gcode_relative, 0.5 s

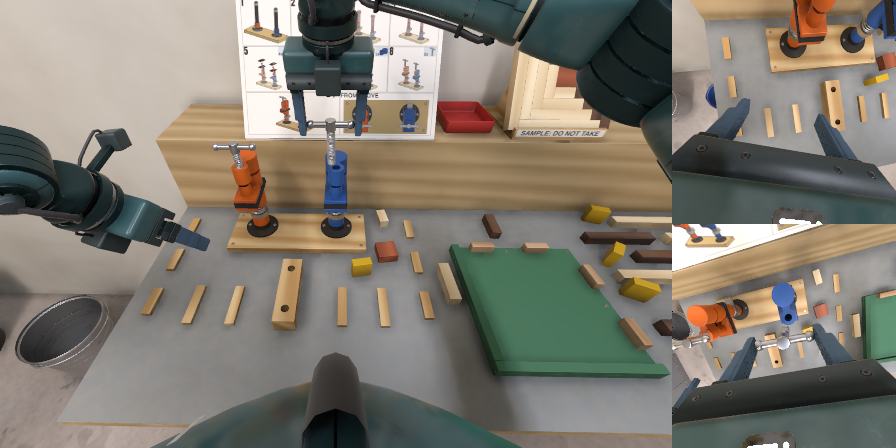R 541 8 303, 21 -1 -98, -2 -100 0, 77. L 417 253 183, 46 -18 -87, -35 -94 0, 91. Base. Head 0 44. Camera 112 0 501, 72 0 -69, 0 -100 0

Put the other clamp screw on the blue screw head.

T1 G91 G1 X15.8 Y-8.3 Z-16.3 A1.0 B0.0 C1.0 S68.5
